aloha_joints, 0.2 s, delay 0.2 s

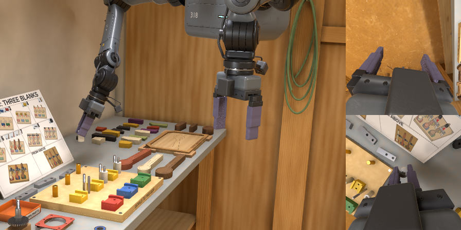R joints 38 87 -102 119 -1 -37 101, 296 -437 996, 43 -8 -90, -18 -98 0, 21. L joints -35 111 16 133 -63 -1 142, 317 378 1194, 0 0 -100, 0 -100 0, 94. Torso joints 756. Base. Camera 1069 1159 1456, -58 -78 -22, -81 59 4
[-0.607, 1.937, 0.279, 2.319, -1.108, -0.014, 2.477, 1.00, 0.668, 1.513, -1.779, 2.068, -0.020, -0.638, 1.759, 0.22, 0.756, 0.000, 0.000, 0.000]

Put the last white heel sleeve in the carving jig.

[-0.611, 1.938, 0.280, 2.317, -1.105, -0.016, 2.476, 1.00, 0.832, 1.350, -1.843, 2.125, -0.154, -0.721, 1.667, 0.00, 0.757, 0.000, 0.000, 0.000]
